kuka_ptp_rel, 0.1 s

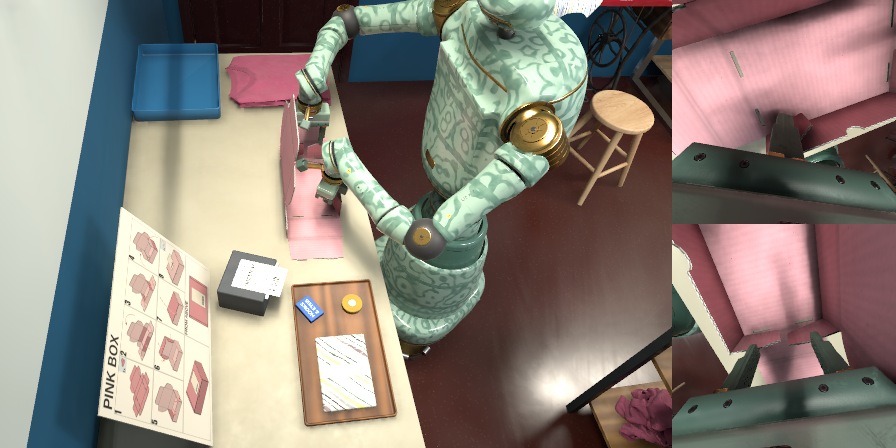R joints 69 39 -76 104 103 -110 15, 459 -173 72, 1 0 -100, 99 -12 1, 71. L joints 58 19 -69 96 93 -107 64, 439 26 40, -1 -18 -98, -60 -78 15, 0. Torso joints 325. Base. Camera 745 896 1123, -22 -57 -79, -97 24 10

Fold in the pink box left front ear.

R: GRIP(72.4)
L: PTP_REL {A1 0.04, A2 -0.14, A3 -0.07, A4 -0.03, A5 -0.02, A6 -0.03, A7 0.14}
